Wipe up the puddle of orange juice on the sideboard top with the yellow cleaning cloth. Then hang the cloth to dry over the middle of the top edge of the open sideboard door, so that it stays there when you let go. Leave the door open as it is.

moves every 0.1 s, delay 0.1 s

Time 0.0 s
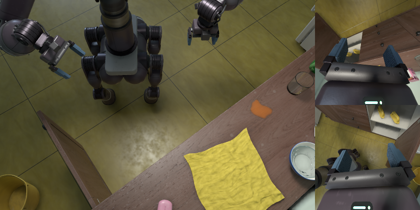C567 R425698376569567472458505409094e335720424 L547718420501600499600499503094e599672490

hold
L502501494499500500500
L505502485498499500500
L510504473497499500500
L514506462496499499500
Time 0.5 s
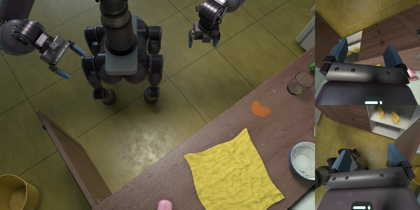C567 R425698376569567472458505409094e335720424 L549719414500600497600500504094e599672487

L517508453494498499500
L518508448493498499500
L519508447493498499500
L519508447493498499500
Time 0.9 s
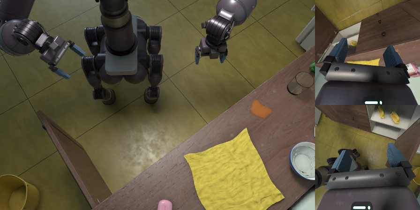C567 R425698376569567472458505409094e335720424 L556722393502599488600499507094e599676474

L519508447493498499500
L520508447493498499500
L520508447493498499500
L519508447493498499500
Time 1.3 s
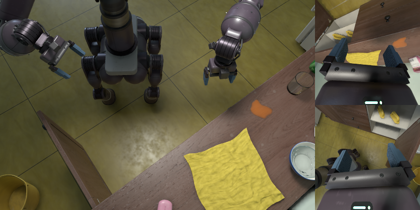C567 R425698376569567472458505409094e335720424 L564726370503598479600499510094e596684461

L519508446493498499500
L519508446493498499500
L519508447493498499500
L519508447492498499500
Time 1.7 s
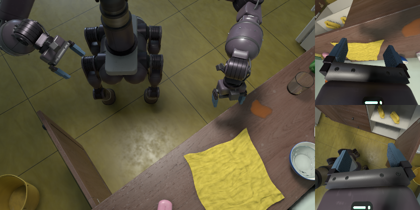C567 R425698376569567472458505409094e335720424 L571729347505595470599499513094e590690446

L519509447493498499500
L520511448493498499500
L519514450494498499500
L517519454495498499500
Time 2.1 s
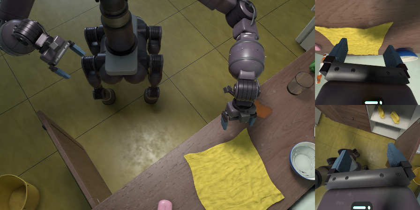C567 R425698376569567472458505409094e335720424 L579733325506592462599500515094e581694430

L515524460496498499500
L513528466
L510526473
L506521482499500500500
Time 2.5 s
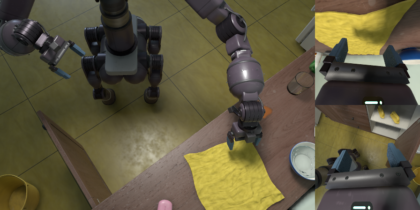C567 R425698376569567472458505409094e335720424 L584743309507591459599500517094e570696415

L503514491
L502506497
hold
hold
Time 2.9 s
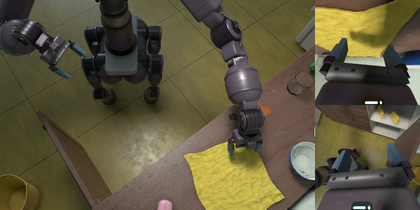C567 R425698376569567472458505409094e335720424 L585747307507591459599500516094e567696412

hold
L500506498
L499514495
L497519494
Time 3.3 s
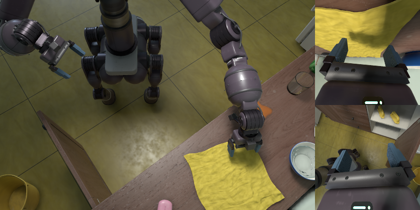C567 R425698376569567472458505409094e335720425 L584749306507591458599501517094e565696410

L498518496
L500513499
L500508500
L500505500
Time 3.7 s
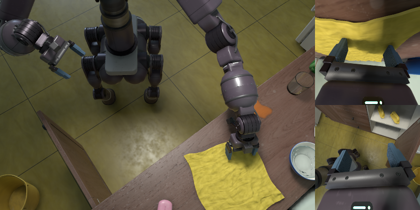C567 R425698376569567472458505409094e335720424 L584755305506591458599501516094e561697408

L500504500
L500504500
hold
L500504500500500499500
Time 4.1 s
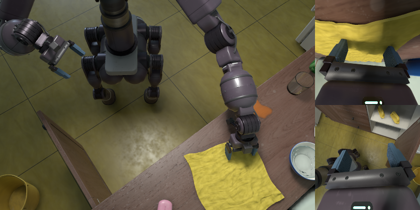C567 R425698376569567472458505409094e335720425 L584755305506591458599501517094e561697407

hold
L500504500500500499487
L500504501
L500504501500500499490
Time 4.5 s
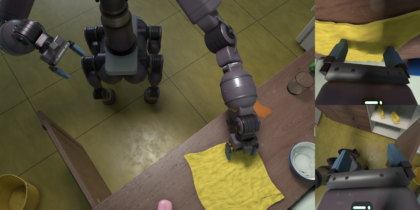C567 R425698376569567472458505409094e335720425 L584755305506590458599501516094e561697408

L500505502
L501505502501500499490
L501505502501500499490
L500505502501500499490
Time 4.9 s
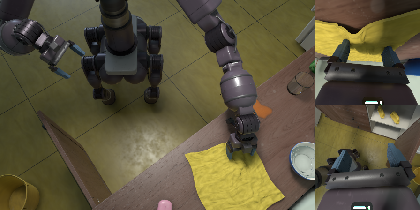C567 R425698376569567472458505409094e335720425 L584755305506590458599501516078e561698408

L501504503501500499490
L501505503500500499490
L501505503500500499490
L501505503501500499490
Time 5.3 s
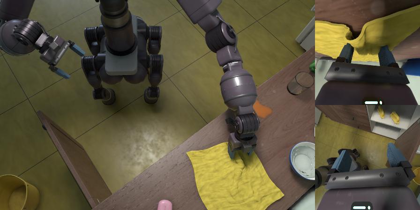C567 R425698376569567472458505409094e335720425 L583755306507590457599501517061e562698409

L501505502501500500490
L501505503501500500490
L501505503501500499490
L501505503501500499490
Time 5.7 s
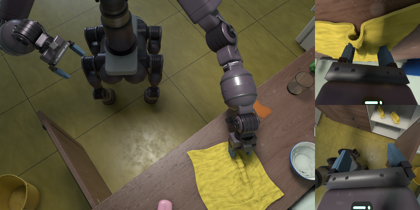C567 R425698376569567472458505409094e335720425 L583755306507590458599501517051e563698410

L500505503500500500490
L500505503500500500490
L501505503501500499490
L501505502501500499490
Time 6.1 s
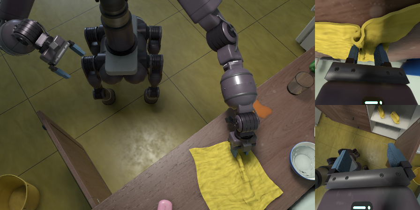C567 R425698376569567472458505409094e335720424 L583755307507590458599500517031e563699411

L500505501501500500490
L501505501501500500490
L501505501501500500490
L500505501500500500490
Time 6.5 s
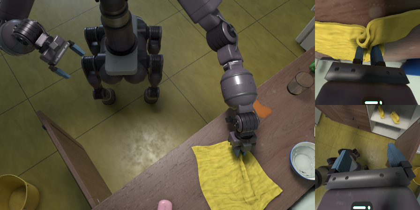C567 R425698376569567472458505409094e335720424 L584755307507591458599500517011e563699411

L500505501500500500494
L500505501500500500495
hold
hold
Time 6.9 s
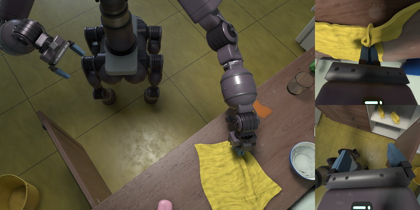C567 R425698376569567472458505409094e335720424 L583755307507590458599501517003e563699411

L501496503501499500500
L502486505501498500500
L503470508500496500500
L503458511500495500500
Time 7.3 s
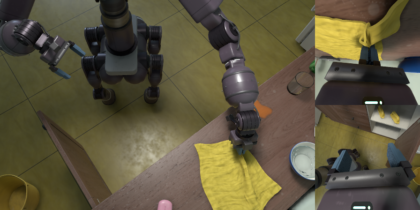C567 R425698376569567472458505409094e335720424 L584749309508591458598500520003e568698414

L503451513500495500500
L504450513500495500500
L504448513500494500500
L504447513501494500500
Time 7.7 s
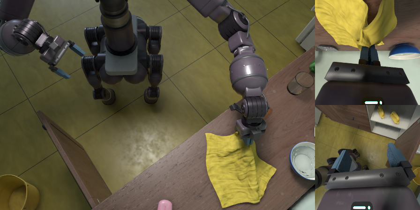C567 R425698376569567472458505409094e335720424 L586728315512590459596500528003e577692421

L504447513501494500500
L505448514500494500500
L506450518500494500500
L507453523500493501500e517477515
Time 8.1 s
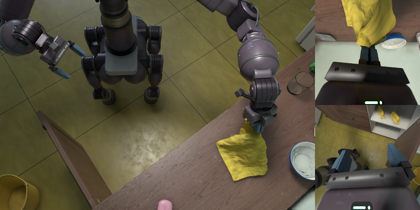C567 R425698376569567472458505409094e335720424 L588706322516590460593499536003e583684425

L509458530501491501500e518479520
L512464537501490500500e519482527
L514475544501490500500
L515482548500489500500
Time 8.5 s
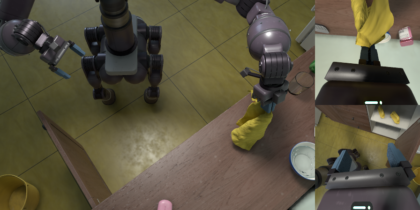C567 R425698376569567472458505409094e335720424 L593691337521591464587500549003e592676437

L515489552500489500500
L515495552500489500500
L515504549501490500500
L515512543501491500500
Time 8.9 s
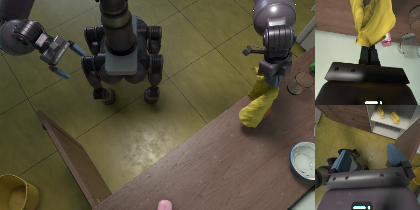C567 R425698376569567472458505409094e335720424 L600688358527591467578499562003e598671457

L513526531501493500500
L510538519500495500500
L508549507
L508553499
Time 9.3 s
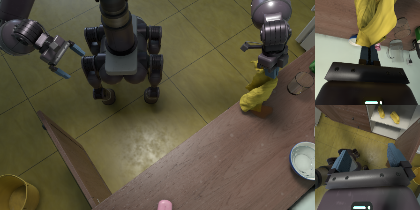C567 R425698376569567472458505409094e335720424 L605703367529591469574499568003e598677467

L509554493
L511552489
L514550486
L517549485
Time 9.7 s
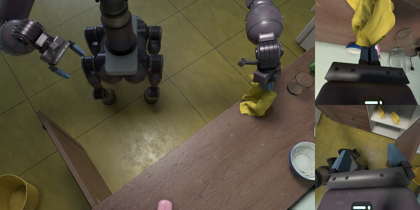C567 R425698376569567472458505409094e335720424 L609725363529591469574500568003e595688464

L517548485
L515546487
L511542490
L508537492
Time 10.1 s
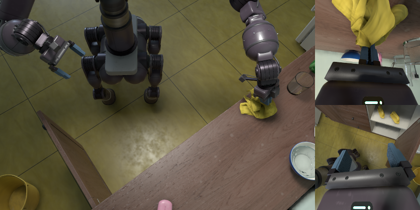C567 R425698376569567472458505409094e335720424 L615744357528591469574500568003e590697458

L506529495
L504521497
L502512499
hold
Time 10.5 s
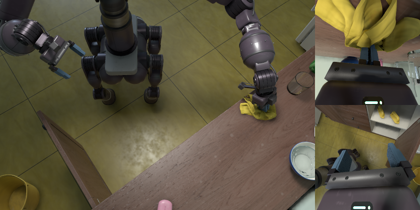C567 R425698376569567472458505409094e335720424 L617754355529591469574500567003e587701455

L500501500
hold
L500501500
L497504501
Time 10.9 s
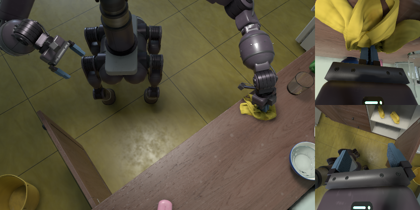C567 R425698376569567472458505409094e335720424 L617754355529591469574500567003e587701455

L494506501
L493505499
L493503496
L495503493
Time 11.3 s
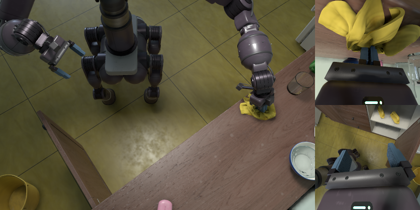C567 R425698376569567472458505409094e335720424 L615755354529591469574500568003e586702455

L498503490
L503503489
L506503489
L510503491
